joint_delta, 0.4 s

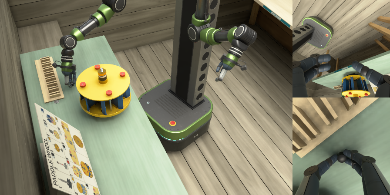R joints -4 36 42 31 -48 128, 713 -133 18, 0 0 -100, -76 -65 0, 14, tips 0 -17 146, 12 13 148, -12 15 148. L joints 80 -8 131 43 -102 155, 234 479 202, 18 -30 -94, 87 50 1, 45, tips 0 32 129, 12 -30 130, -12 -31 131. Torso joints 670. Base. Camera 1231 1142 1230, -45 -54 -71, -76 64 -1

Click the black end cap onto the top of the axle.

R500500499500500500486t500512495i500492496m500491496 L500500500500500500501t500501500i500500500m500500500 B500500500
